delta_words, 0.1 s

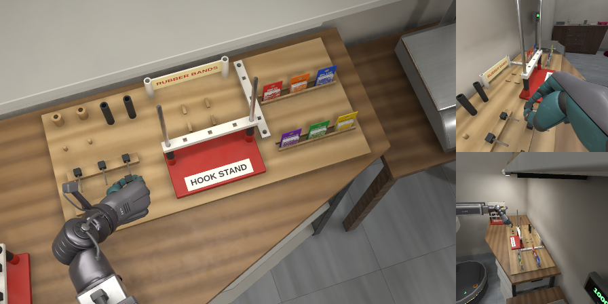R -206 1194 403, -20 78 60, 95 0 31, 0, tips 15 38 121, 16 64 122, 7 32 71, -8 28 66, -17 31 57. Camera 1324, 1 93 37, 100 -1 0

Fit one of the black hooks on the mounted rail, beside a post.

R right 43 up 28 away 14 tipaway 0 open 1t501509497i501491498m500500499r500500498l500500500
